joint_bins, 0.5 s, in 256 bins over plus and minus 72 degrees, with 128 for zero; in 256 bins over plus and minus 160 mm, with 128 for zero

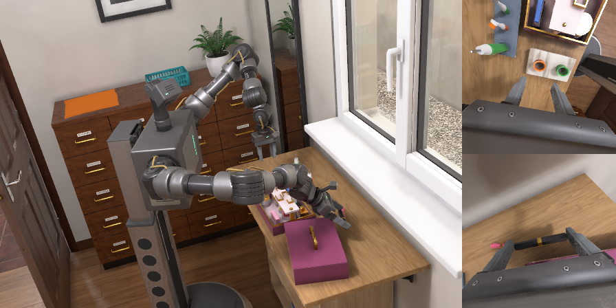R joints 102 30 -115 95 -44 -27 -38, 704 -201 954, 68 10 -73, 14 -99 -1, 104. L joints 129 26 -123 129 -58 19 -60, 419 193 1010, 0 0 -100, -93 -37 0, 50. Torso joints 707. Camera 603 -1687 2047, -16 87 -47, 98 10 -15

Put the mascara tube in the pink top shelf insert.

138 117 132 162 107 115 165 218 128 128 128 128 128 128 128 117 126
